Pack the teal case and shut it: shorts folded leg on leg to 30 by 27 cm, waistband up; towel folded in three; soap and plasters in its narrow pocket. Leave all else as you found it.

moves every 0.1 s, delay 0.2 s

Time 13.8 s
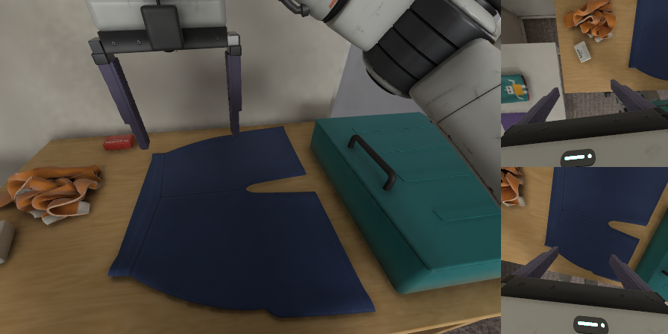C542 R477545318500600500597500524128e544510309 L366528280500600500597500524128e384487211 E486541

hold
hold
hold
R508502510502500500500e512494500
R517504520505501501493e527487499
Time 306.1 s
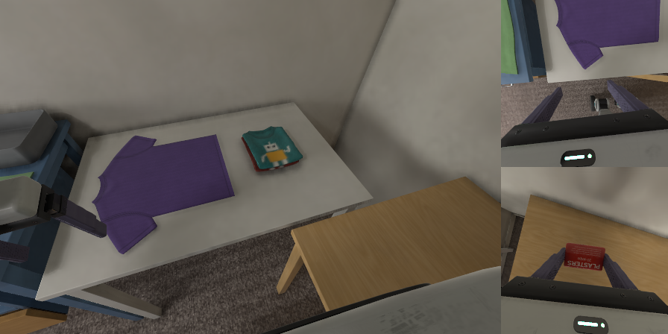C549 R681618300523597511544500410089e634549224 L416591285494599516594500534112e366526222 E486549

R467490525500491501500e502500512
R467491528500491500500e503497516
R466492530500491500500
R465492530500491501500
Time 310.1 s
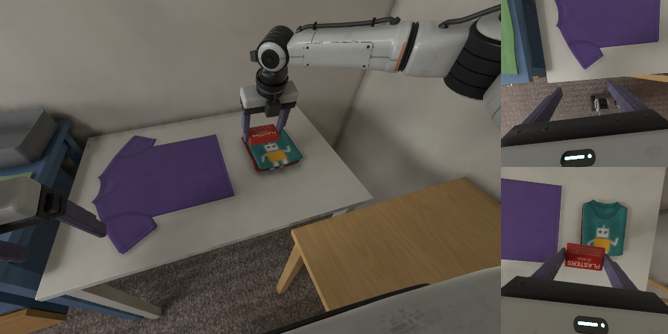C549 R507600369494597523597499525089e574523315 L416591285494599516594500534112e366527222 E486549

hold
hold
hold
B498500499
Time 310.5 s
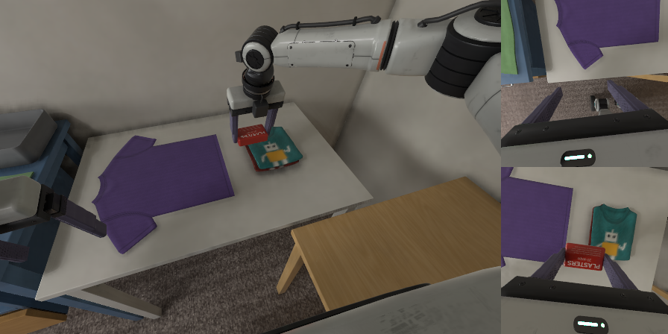C549 R501600369493597523596500530089e570523316 L416591285494599516594500534112e366527222 E486549

B493500496
B487500491
B480500486
B474501481
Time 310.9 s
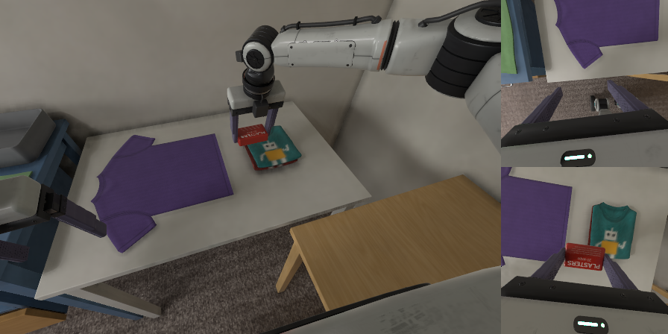C549 R501600369493597523596500530089e569523316 L416591285494599516594500534112e366527222 E486549

B467501476
R501499500 B461501472
B456501469
L501499500 B451501466
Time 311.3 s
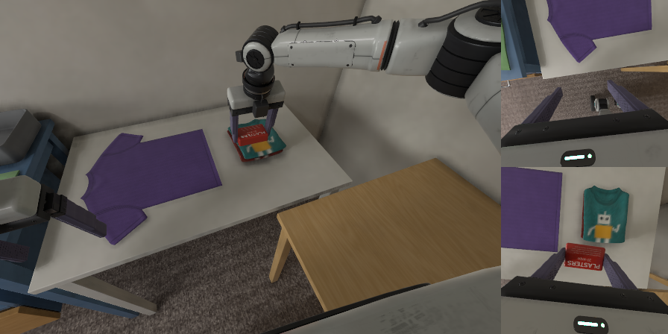C549 R501600369493597523596500530089e568523318 L416591285494599516594500534113e366527223 E486549

B446502462
B442502458
B438503456
B435503454
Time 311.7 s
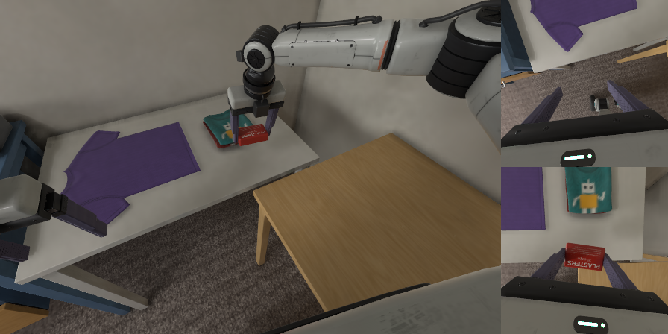C549 R501600369492597523596500530089e568523320 L416591285494599516594500534113e365527223 E486549

B433503452
B431503451
R501500500 B430503450
B430503450
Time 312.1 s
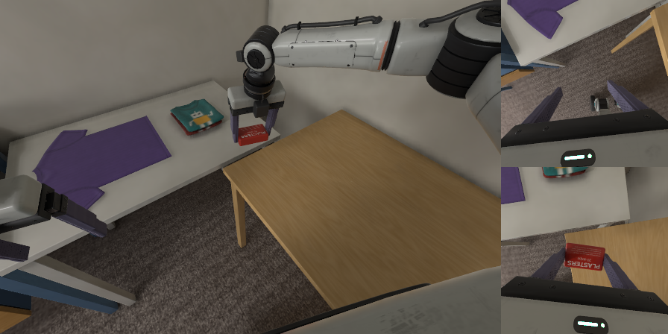C549 R501600369492597523596500530089e567523320 L416591285494599516594500534113e365527224 E486549

B430503450
B430503451
B432503452
R499499499500501499500 B434503453
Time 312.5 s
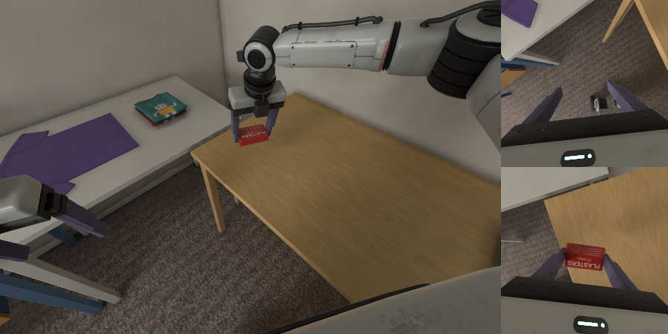C549 R501600369492597523596500530089e567523320 L416591285494599516594500534113e365527224 E486549

R499500500 B437503455
B440503457
B444502460
B448502463
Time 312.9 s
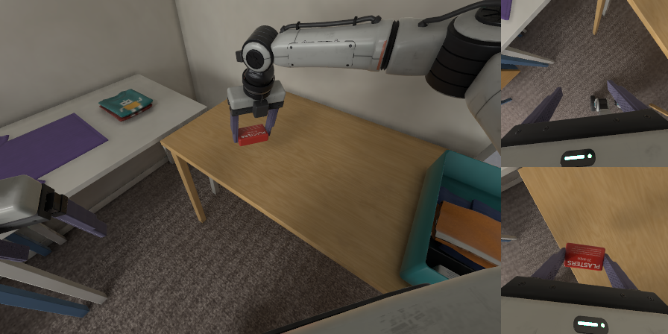C549 R501600369493597523596500529089e567523320 L416591285494599516594500534113e365527224 E486549

B453501467
B459501470
B465501474
B470501479
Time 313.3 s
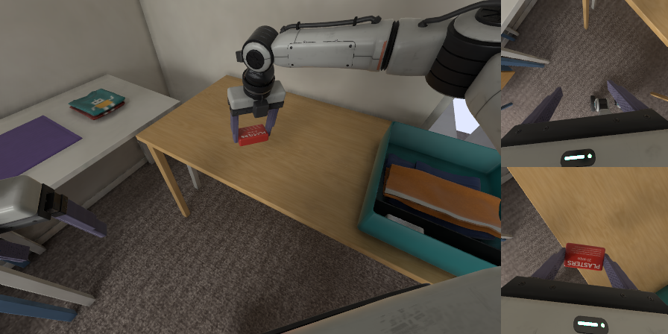C549 R501600369493597523596500529089e568523319 L416591285494598516594500534113e365527223 E486549

B477500484
R498500500500499500500 L499501500 B483500488
B490500493
B496500496
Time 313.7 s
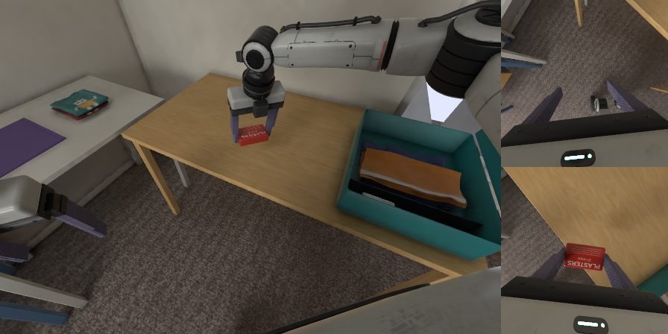C549 R501600369493597523596500529089e569523317 L416591285494598516594500534112e366527223 E486549

L500500500 B500500493
B501500484
B500500472
R502500500 B499500461
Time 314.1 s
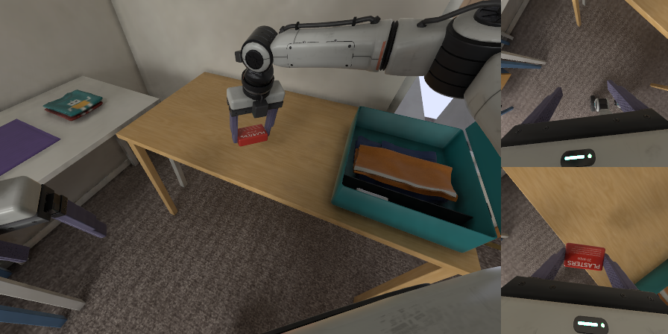C549 R501600369493597523595500530089e569523316 L416591285494599516594500534112e366527221 E486549

B499500451
R501500500 L501500501 B500500443
R501500500 B500500437
B500500431
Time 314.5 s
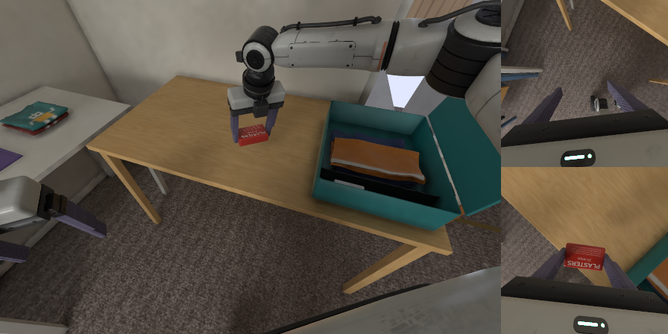C549 R501600369493597523596500530089e568523317 L416591285494599516594500534113e366527219 E486549

R501499500500501500500 B500500427
B500500424
R500500500 B500500424
B500500425
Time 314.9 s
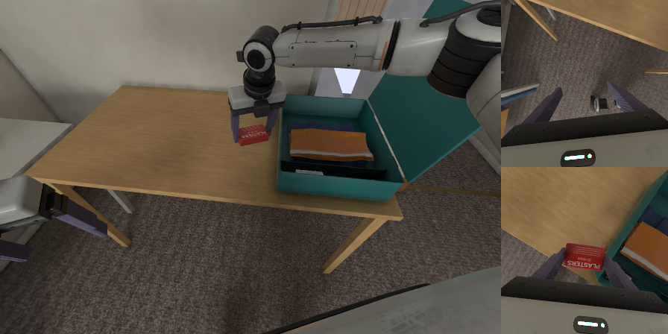C549 R502600369493597523596500529089e567523317 L417591285494599516594500534113e366527219 E486549

B500500428
B500500432
B500500438
B500500446
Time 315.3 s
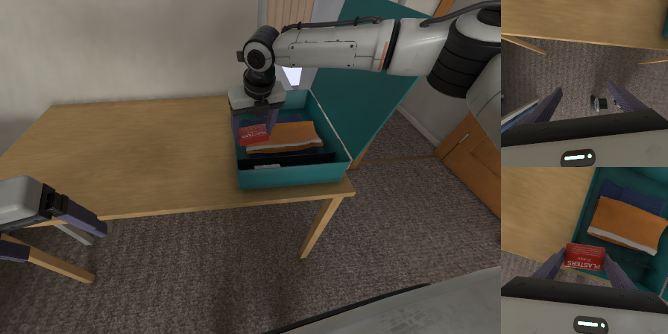C549 R502600369493597523596500529089e567523317 L417591285494599516594500534113e366527219 E486549

R499500500 B500500455
B500500464
B500500474
R499499500 L499500499 B500500485
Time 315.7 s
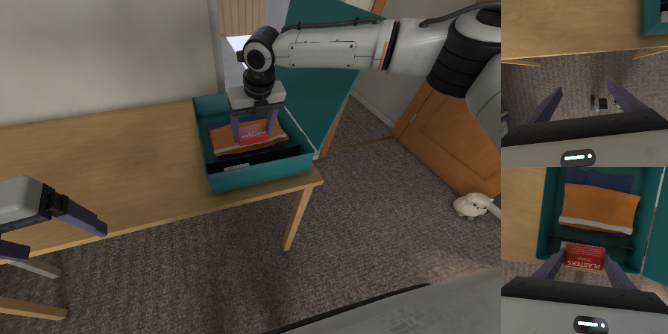C549 R501600369493597523596500529089e569523316 L416591285494599516594500534113e366527221 E486549

R498499500
hold
hold
R501500500500499500500
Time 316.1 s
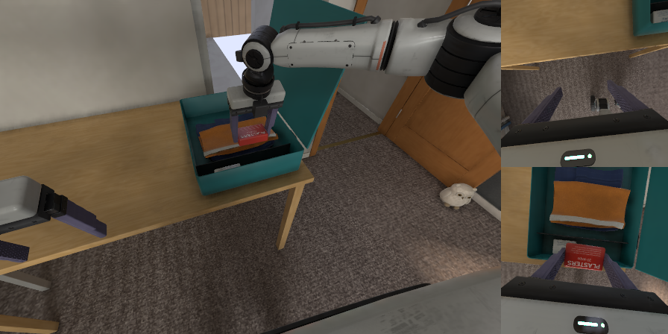C549 R501600369493597523596500529089e570523316 L416591285494599516594500534112e366527222 E486549

hold
hold
hold
R507503504
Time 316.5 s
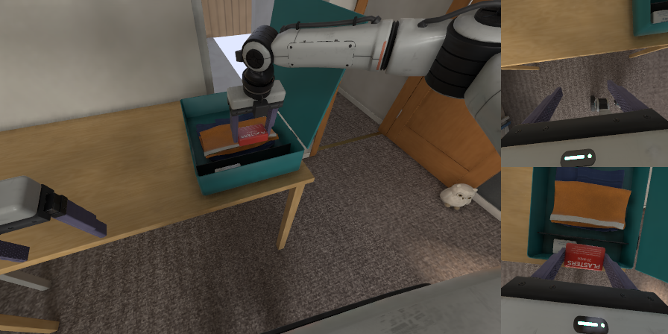C549 R501600369493597523595500530089e570523316 L416591285494599516594500534112e366527222 E486549

R514506509
R518511512500499500500
R519514513
R517518510500499500500
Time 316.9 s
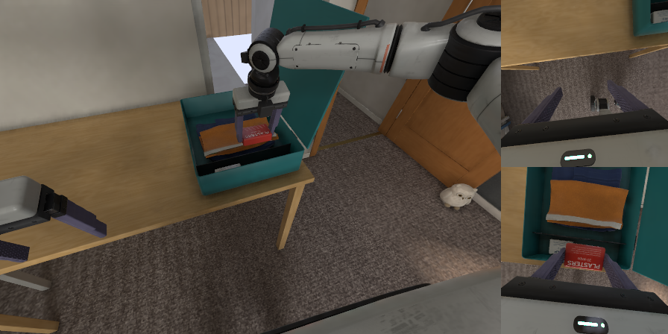C549 R505602371493597523595500530089e571524315 L416591285494599516594500534112e366527222 E486549

R514519507
R509522504501499500500
R506525503
R504527502e498510501
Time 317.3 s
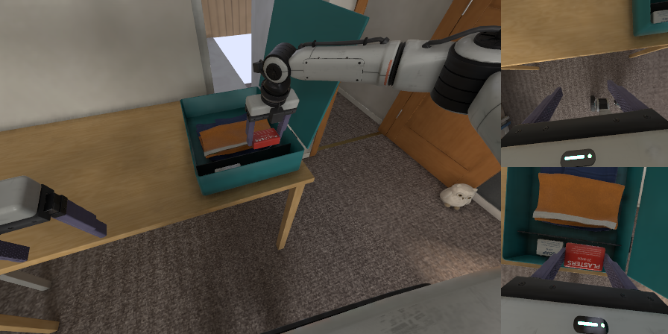C549 R512610375492597523595500531089e575529315 L416591285494599516594500534112e366527222 E486549

R502527501
R500527500
R500528499
R500528500
